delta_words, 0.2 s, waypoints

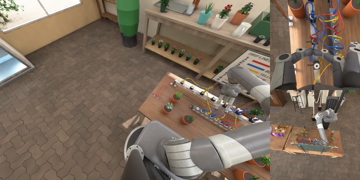R 765 713 289, 29 88 -37, -71 -5 -70, 0, tips 0 -19 159, 30 115 166, 0 2 160, -30 116 165. Base. Head 35 61. Camera 857, 0 87 49, 100 0 0

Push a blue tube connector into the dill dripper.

R right 3 up 32 away 1 tipnear 1 ccw 3 tipright 2t500508496i500503498m500491495r500502498 B500500500
